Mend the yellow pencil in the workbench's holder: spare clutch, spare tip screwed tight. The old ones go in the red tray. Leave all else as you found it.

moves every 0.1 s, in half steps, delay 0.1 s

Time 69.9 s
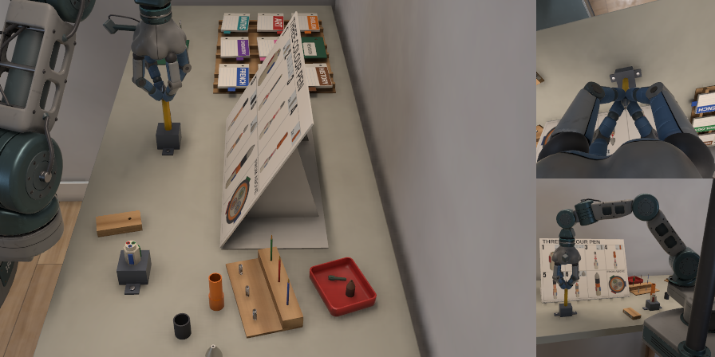C537 R447663539500600501587500549008t500486656i513500656m500513656r486500656e423582473

R499504498500612500500i479499487m499479487r522499487e500502500
R499504498500614500500
R501504498499614502500
R500504500499604502500t500509496i484499491m499484491r517499491
R500504500498566499500t500503498i494500497m500494497r506500497
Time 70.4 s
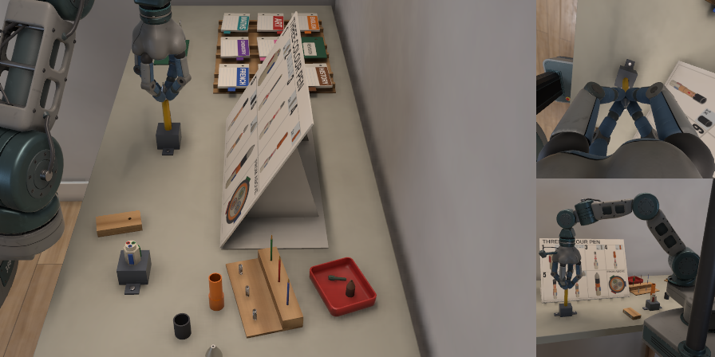C537 R447663539500600501586500448008t500486656i513500656m500513656r486500656e423581473

Rt500499500i501500500m500501500r499500500
R498504499500504500500t500497500i503500500m500503500r497500500
Rt500495500i505500500m500505500r495500500
hold
R500500500i503500500
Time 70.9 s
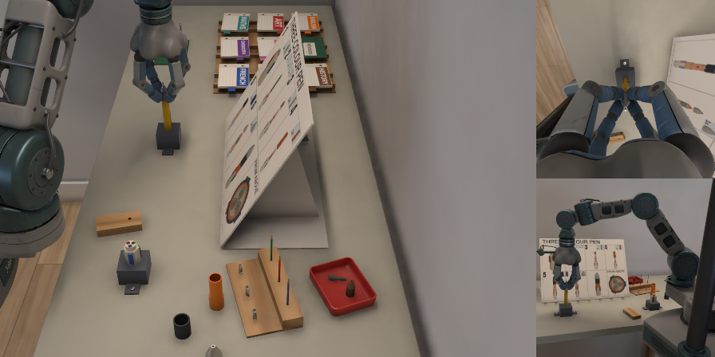C537 R447664539500600500567500426015t500483656i517500656m500517656r483500656e423581473

Rt500498500i503500500m500503500r498500500
R500500500500492500500t500498501i503500501m500503501r498500501
R500500500500454500500t500498501r498500501
R500500500500412500500r498500501
R500500500500390500500m500501500
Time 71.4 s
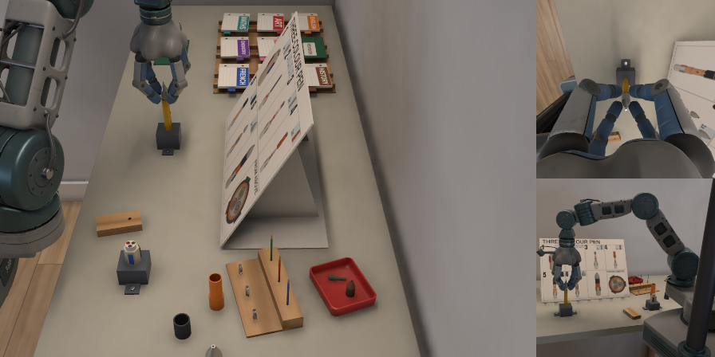C537 R447664539500600500572500430023t500479657i521500657m500521657r479500657e423581473

R500500500500388500500i501500500e502510499
R500500500500388500500
R501500498500388500500
R500498500500388500500
R500500500500388500500
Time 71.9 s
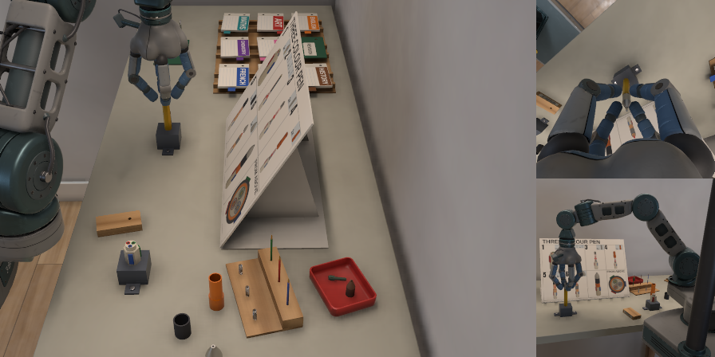C537 R447664539500600500595500533025t500478657i522500657m500522657r478500657e423582473

R500500500500388500500
R500500500500386500500
R500500500500386500500
R501500498498388499500e500508500
R501500498498388499500
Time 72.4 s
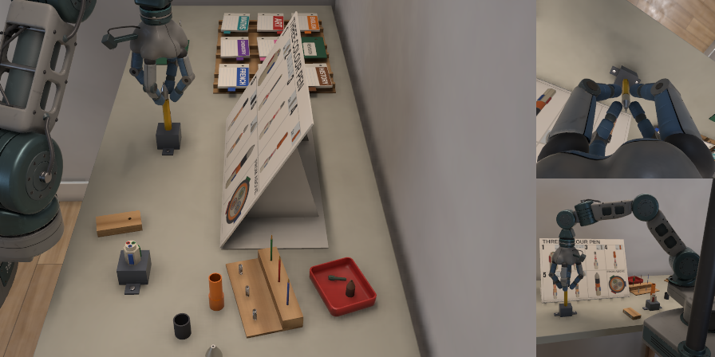C537 R447664539500600500529500596025t500478657i522500657m500522657r478500658e424582473

R500500500500388500500
R499500502500388500500
R500500500500388500500
R500500500500388500500
R500498500500388500500e501510498
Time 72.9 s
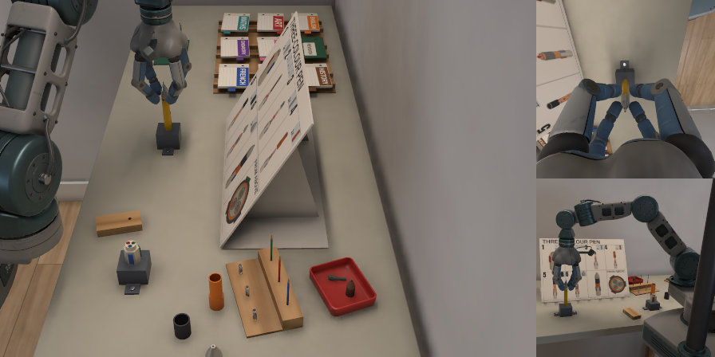C537 R447664539500600500425500566025t500478657i522500657m500522657r478500658e424583473

R500498500500388500500
R501500498500388500500t500504500i495500500m500496500r505500500
R500500500502388501500
R500500500502394501500t500504500i495500500m500496500r505500500
R500500500500434500500t500504500i495500500m500496500r505500500
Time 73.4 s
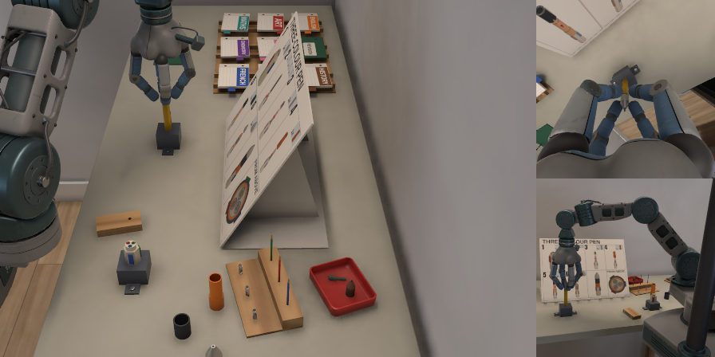C537 R447664539500600500402500478021t500480657i520500657m500520657r480500658e424585472

R500500500500476500500t500504500i495500500m500496500r505500500
Rt500504500i495500500m500496500r505500500
Rt500499500i500500499m500495500r500500499
Rt500503499i494500497m500495498r507500497
R498500499500508500500t500509495i485500492m500487492r516500491
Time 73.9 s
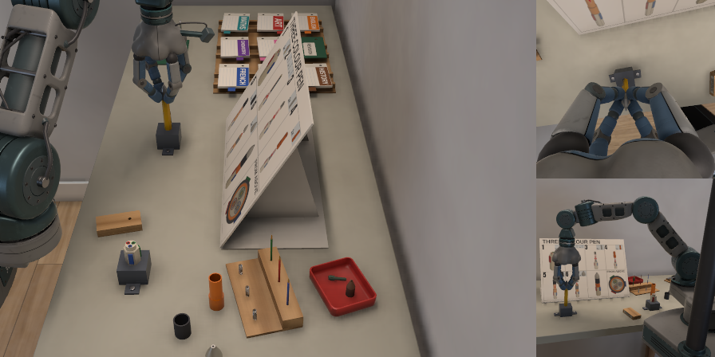C537 R447664539500600500419500441012t500485658i515500658m500516658r485500659e424584472

R498500499500546500500t500515492i477500487m500480487r524500486
R500500500500588500500t500515491i476500486m500478486r524500485
R500500500500608500500m500479487r524500485e501504502
R500500500500612500500
R501500498500614500500
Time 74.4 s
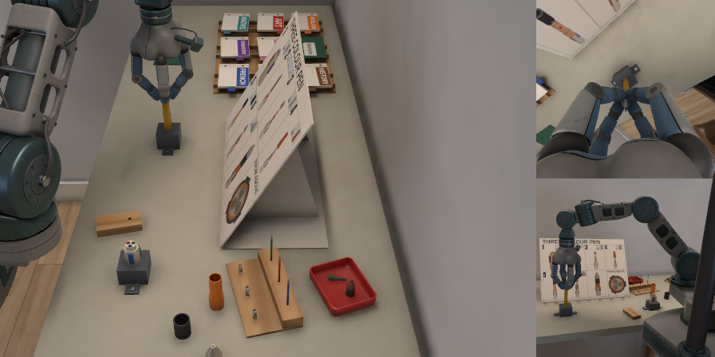C537 R447664539500600500400500491008t500486656i514500657m500513657r487500657e424584472

R500500500500614500500
R500500500498612499500
R500498500500612500500
R500500500500612500500
R501500498500612500500e501504502
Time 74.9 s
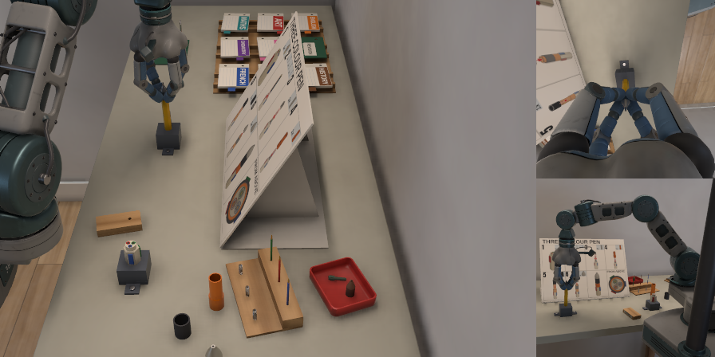C537 R447664539500600500443500582008t500486656i514500657m500513657r487500657e423583473

R500500500500612500500
R501500498500612500500
R500500500500614500500
R500500500499614502500
R501500498500612500500
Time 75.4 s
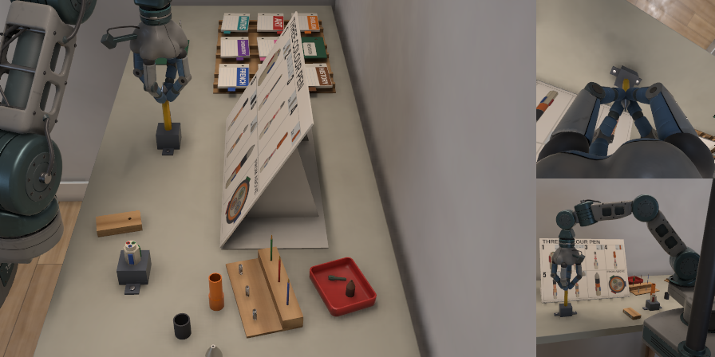C537 R447664539501600500542500591008t500486656i514500657m500513657r487500657e423583473

R501500498500612500500
R500500500500612500500e501502498
R500500500500612500500
R500498500500612500500
R500500500500612500500
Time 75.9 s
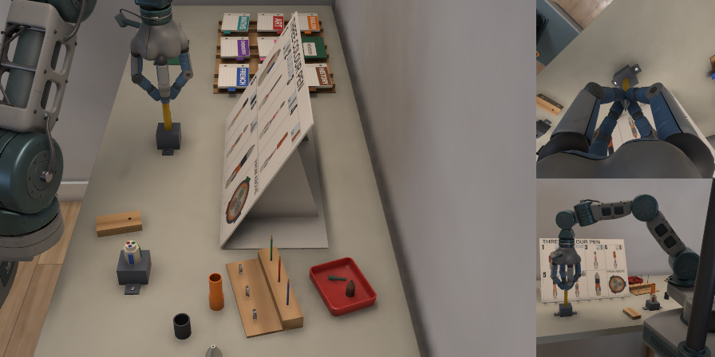C537 R447664539500600500600500509008t500486656i514500657m500513657r487500657e423582473

R500500500500612500500
R501498498500606500500t500510495i482499490m500484491r518499490
R500500500500568500500t500504498i494500497m500494497r506500497
Rt500499500i501500500m500501500r499500500
Rt500497500i503500500m500503500r497500500
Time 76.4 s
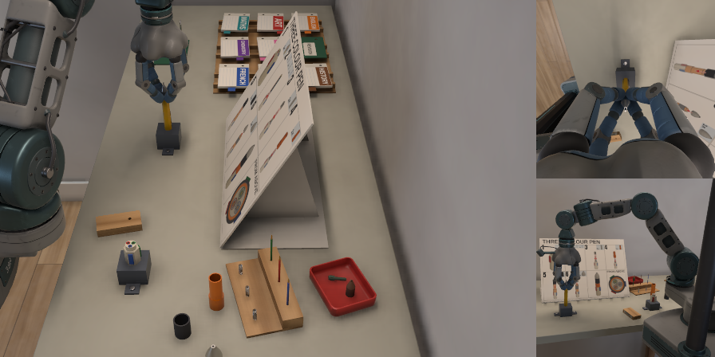C537 R447664539500600500571500429009t500486656i514500657m500514657r486500657e423581474

R501500498t500495500i505500500m500505500r495500500
Rt500493500i507500500m500507500r492500500
Rt500495501r494500500
hold
R500500500500494500500i501500500
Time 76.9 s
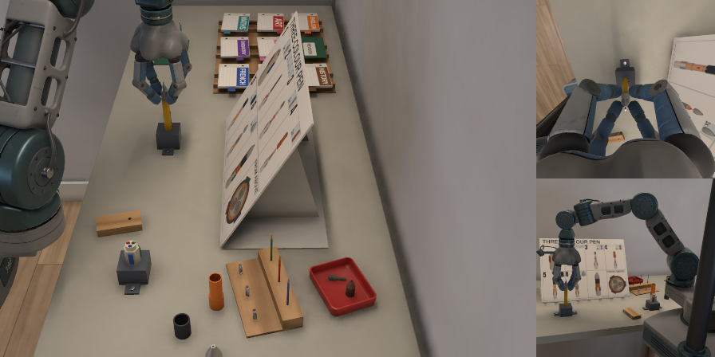C537 R447664539500600500567500426024t500478657i521500657m500521657r478500658e423581474

R500500500500456500500
R500498500500416500500e501508496
R500498500500398500500
R500500500502394501500
R498500501502394501500
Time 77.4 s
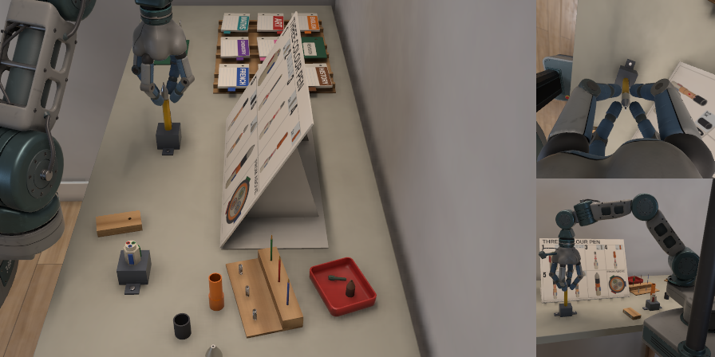C537 R447664539500600500595500468026t500477658i523500658m500522657r477500658e423582473

R500500500500394500500
R500500500500394500500
R500500500500394500500
R500500500500394500500
R500498500500394500500e502508501
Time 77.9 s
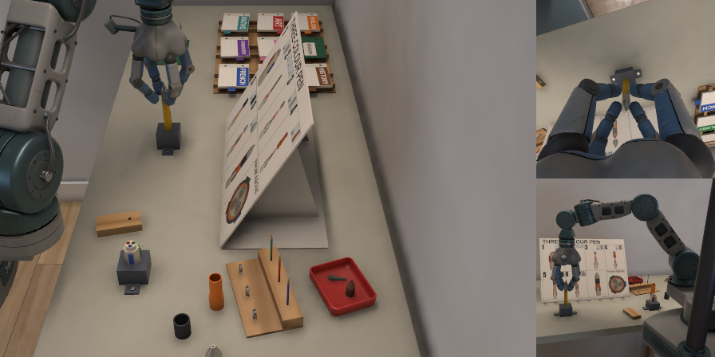C537 R447664539500600500579500562026t500477658i523500658m500522657r477500658e424582473

R500500500500394500500
R501500498500394500500
R500500500500394500500
R500500500500394500500
R500500500500394500500
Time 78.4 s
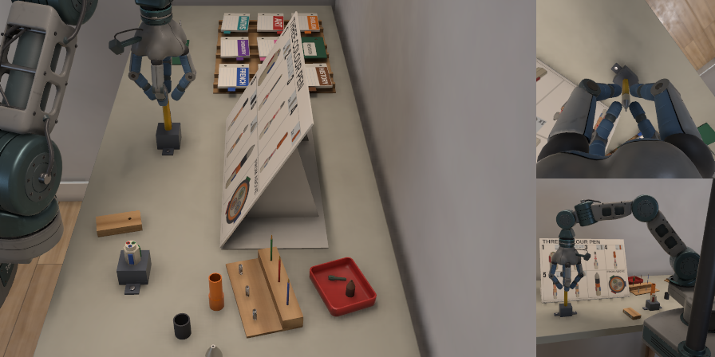C537 R447664539500600500502500600026t500477658i523500658m500522657r477500658e424583473

R500500500501394498500
R500500500501394498500e499508498
R501500498500394500500
R501500498500394500500
R500500500500394500500
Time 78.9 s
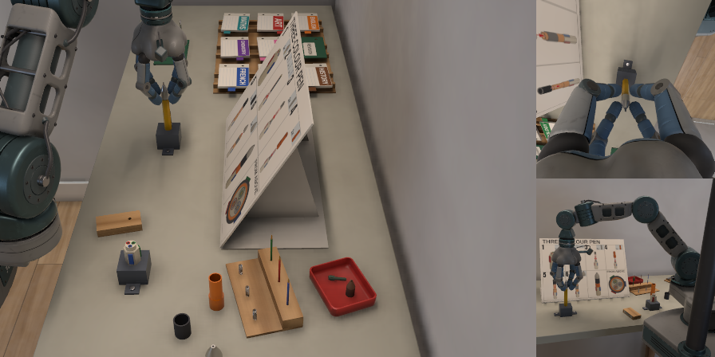C537 R447664539500600500412500548026t500477658i523500658m500522657r477500658e424584472

R498500499500394500500
R500500500500394500500t500505500i495500500m500496500r505500500
R500500500500394500500
R500498500500402500500t500506500i495500500m500496500r506500500
R500498500500438500500t500506500i495500500m500496500r506500500
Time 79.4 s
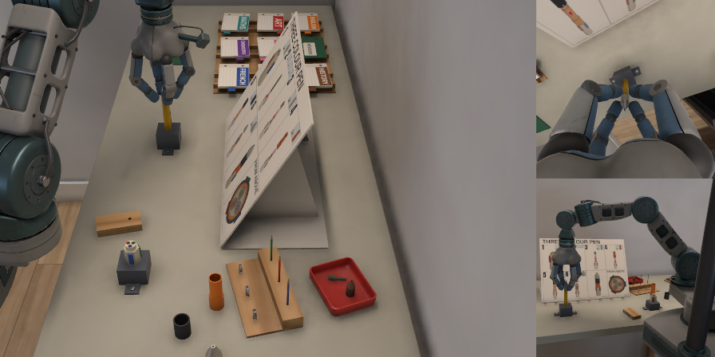C537 R447664539500600500407500462022t500480658i520500658m500521657r479500658e424584473

Rt500506500i495500500m500496500r506500500
Rt500506500i495500500m500496501r506500500
Rt500502499i498500499m500499500r503500499
R500502500500508500500t500507496i489500494m500490495r511500494
R500502500500544500500t500513492i481500488m500481488r520500487e501506498
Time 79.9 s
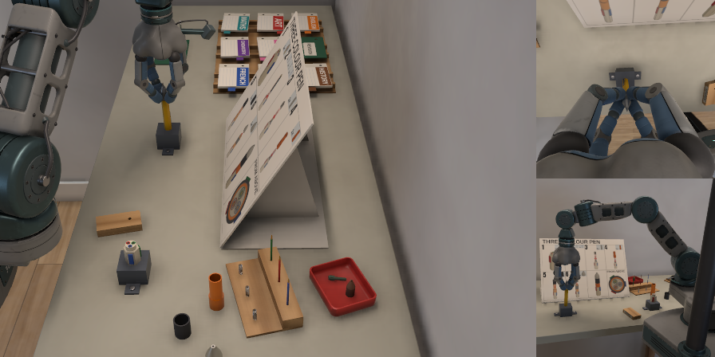C537 R447664539500600500428500431011t500487659i515500659m500517658r485500659e424584473

R501500498500582500500t500516490i476500485m500476485r525500484
R501500498501602498500m500477486r524500485
R498500499501606498500m500478486
R498498499500606500500
R500500500500606500500t500514492
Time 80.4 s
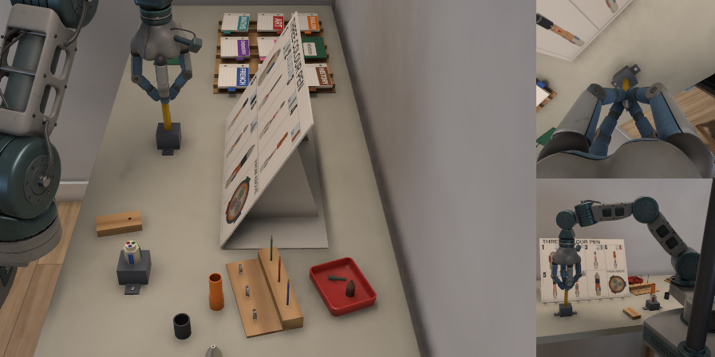C537 R447664539500600500400500495008t500488657i514500657m500515657r487500657e424584472

R500500500500606500500e500502500
R500498500500606500500
R500498500500606500500
R500500500500606500500
R500500500500606500500
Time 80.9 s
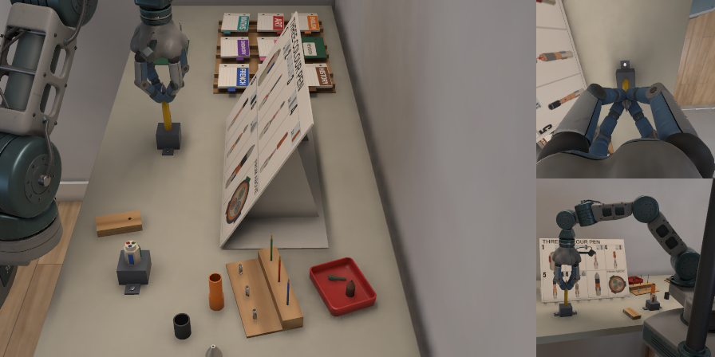C537 R447664539500600500433500574008t500488657i514500657m500515657r487500657e424584473

R501500498500606500500
R500500500500606500500
R500500500500606500500e501504498
R500500500502606501500
R500500500502606501500
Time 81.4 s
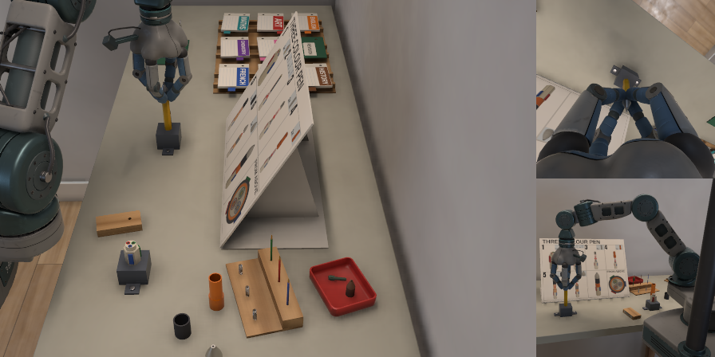C537 R447664539501600500534500594008t500488657i514500657m500515657r487500657e423583473

R500500500500606500500
R500500500499606502500
R500500500500606500500
R502500499500608500500
R500500500500606500500
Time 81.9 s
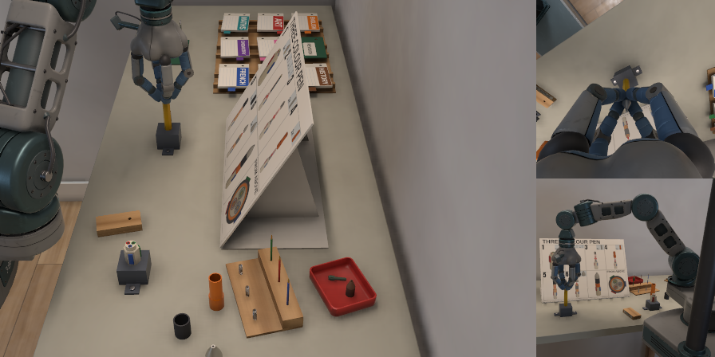C537 R447664539500600500594500533008t500488657i514500657m500515657r487500657e423582473

R501500498500606500500e501500498
R500500500500606500500
R500500500500600500500t500510494i482500490m500483490r518500489
R500500500500564500500t500504498i494500497m500494497r506500497
Rt500499500i501500500m500501500r499500500
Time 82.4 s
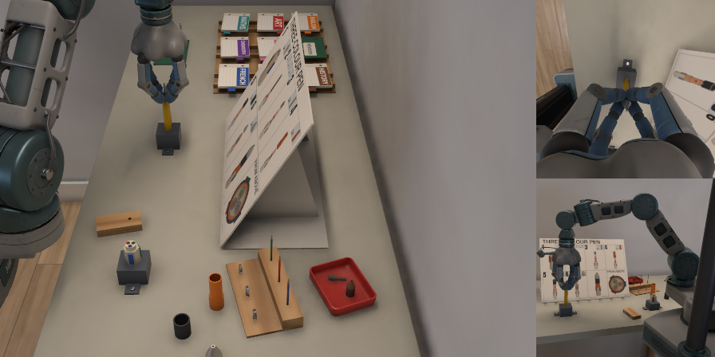C537 R447664539500600500574500433008t500488657i514500657m500515657r487500657e423581474

Rt500497500i503500500m500503500r497500500
Rt500495500i505500500m500505500r495500500
Rt500491500i508500500m500508500r492500500
Ri506500500m500505500
Rt500496500i503500500m500501500r496500499
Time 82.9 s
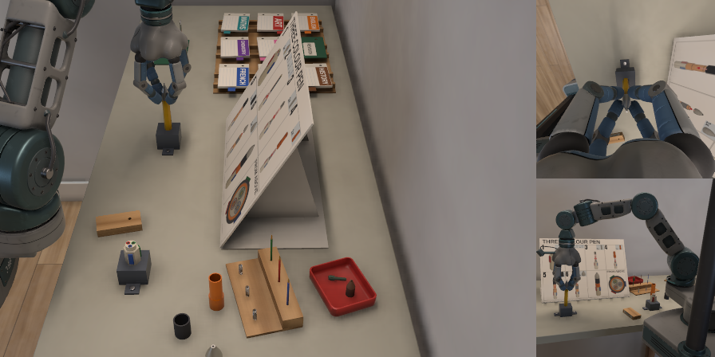C537 R447664539500600500567500426020t500482657i520500657m500521657r481500658e423581474

hold
hold
R500500500500454500500
R500500500500408500500
R500500500500390500500e501508496
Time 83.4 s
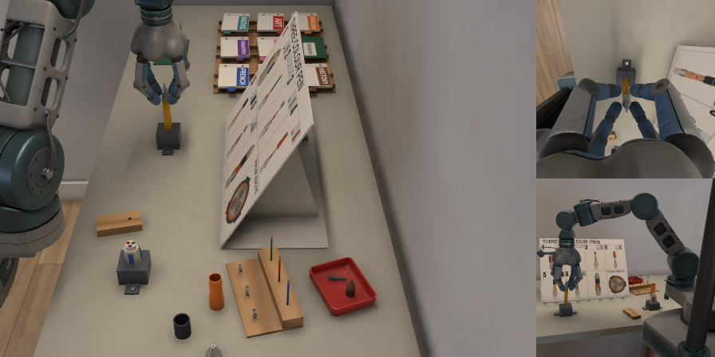C537 R447664539500600500582500443026t500478657i523500657m500522657r477500657e423581474

R500498500500388500500
R501500498500388500500
R500500500500388500500
R500500500500386500500
R501498498500386500500
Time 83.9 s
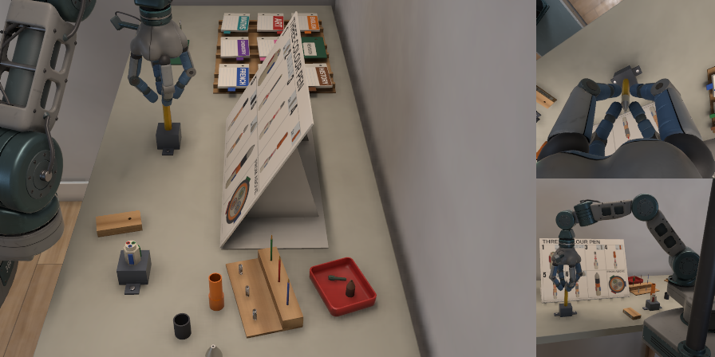C537 R447664539500600500591500542026t500478657i523500657m500522657r477500657e423582473

R501500498500388500500e501508496
R500500500500388500500
R500500500500388500500
R500500500500388500500
R500500500500388500500
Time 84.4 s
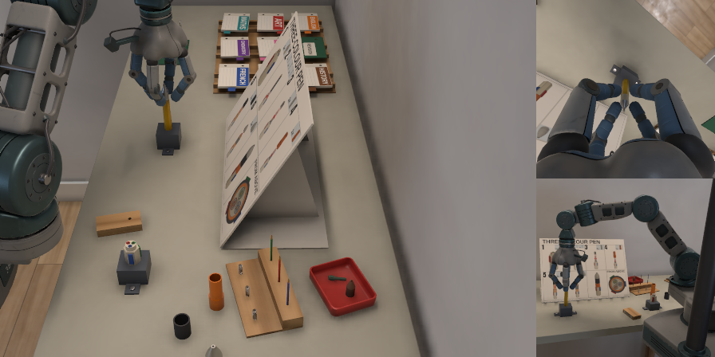C537 R447664539500600500508500600026t500478657i523500657m500522657r477500657e424583473

R500500500500388500500
R500500500498388499500
R500500500498388499500e499506502
R500498500500388500500
R500498500502388501500
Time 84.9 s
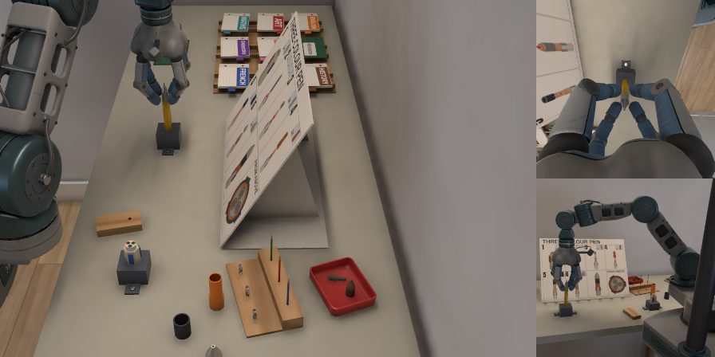C537 R447664539500600500425500566026t500478657i523500657m500522657r477500657e424584473

R500500500500388500500
R500502500500388500500
R500500500500386500500e501510498
R500500500500386500500t500504500i495500500m500496500r504500500
R501500498500388500500
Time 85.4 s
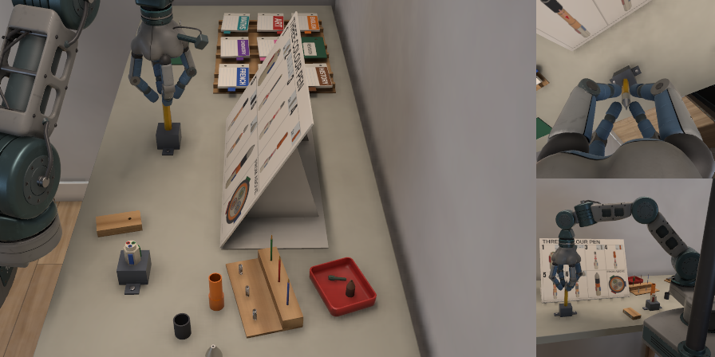C537 R447664539500600500409500458025t500478657i522500657m500522657r477500657e424585473

R500500500502396501500t500504500i495500500
R500500500502434501500t500504500i495500500m500496500r504500500
R500498500500476500500t500504500i495500500m500496500
Rt500504500i495500500m500496500r504500500
R500500500t500505500i495500500m500496500r504500500
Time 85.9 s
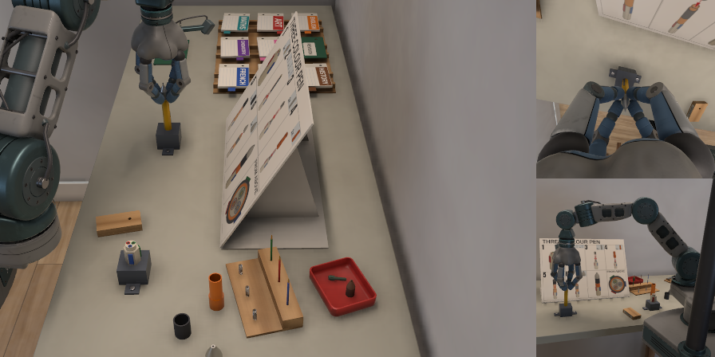C537 R447664539500600500450500413013t500484657i515500658m500516657r483500657e424585473

Rt500501500i498500499m500499500r501500500
Rt500506496i489500493m500489494r510500494
R498502499500508500500t500512492i479500487m500480488r520500488
R500500500500544500500t500520487i469500478m500469479r530500479
R500498500501582498500t500522486i466500475m500466475r534500476
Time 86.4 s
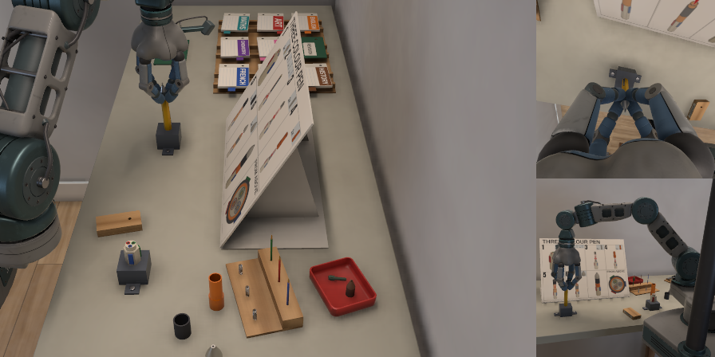C537 R447664539500600500444500417008t500487656i512500657m500514657r484500657e424585473

R500500500501602498500r534500475
R500500500500606500500
R500500500500606500500m500466475e501506498
R500500500500606500500
R501498498500606500500
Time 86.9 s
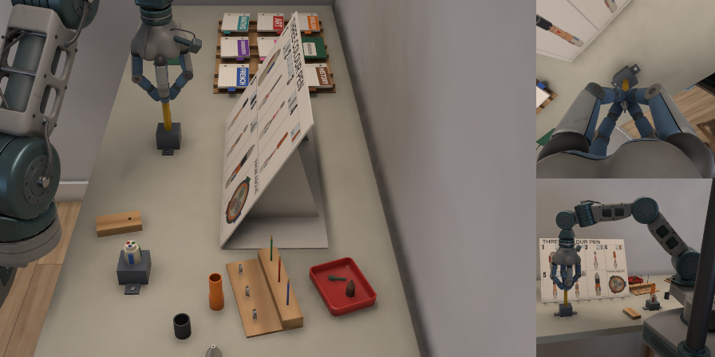C537 R447664539500600500400500496007t500488656i511500656m500514657r485500656e424585473

R500500500500606500500
R500500500500606500500
R500500500500606500500
R500500500500606500500
R500500500500606500500
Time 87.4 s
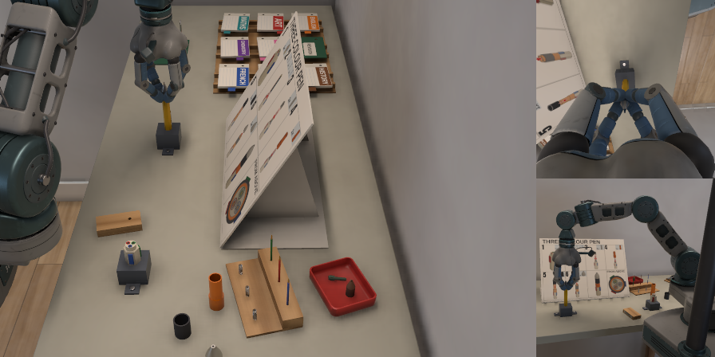C537 R447664539500600500441500581007t500488656i511500656m500514657r485500656e424584473

R500500500500606500500
R501500498500606500500e500502500
R502500499500606500500
R501500498500606500500
R500500500499604502500
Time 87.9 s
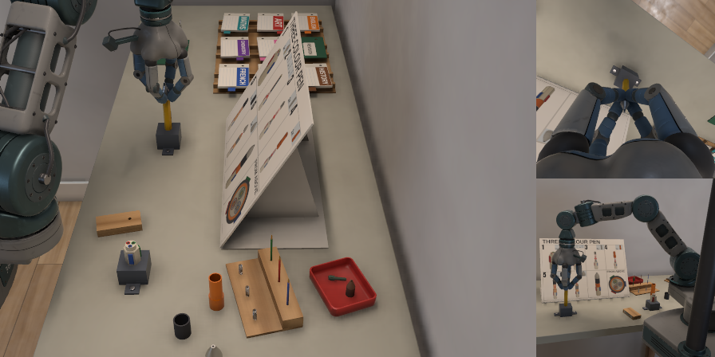C537 R447664539500600500535500594007t500488656i511500656m500514657r485500656e424583473

R500500500499604502500t500520487m499466474
R500500500500606500500
R501500498500606500500e501502498
R500498500500606500500
R501498498500606500500
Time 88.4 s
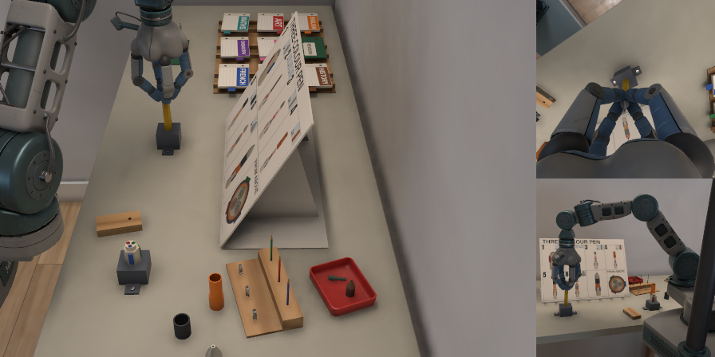C537 R447665539500600500597500523007t500488656i511500656m500514656r485500656e424582473

R498500499500606500500m499466474r535501474
R501500498500606500500m499466474r535501474
R501500498500606500500m499466474r535501474
R501500498500606500500i468501475m499466474r534501474
R499500498500606500500i467501475m498466474e500502500
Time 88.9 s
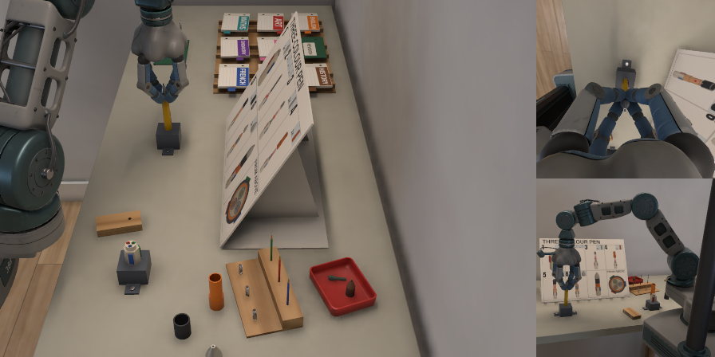C537 R447665540500600500573500432007t500487656i512500657m500513656r485500656e423581474

R499498496499606502500i466501475m498467475r533501476
R497498495499606502500i467501475m498467475r534501475
R497500497500600500500i468501476m498468476r534501475
R497500497498564499500i467501475m498468476
R496498501500524500500i468501476m498469477r534501475
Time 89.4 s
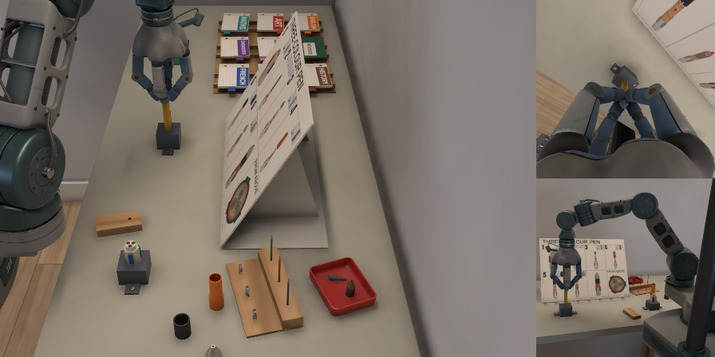C537 R447665539500600500496500400007t500486656i511500656m500512655r485500656e423581474

Rm498470478
R498500501500500500500t499523486m498470478
Rt500518490i475500483m499477484r527500482
Rt500506497i491500495m499492495r510500495
Rt500499500i501500500m500501500r499500500
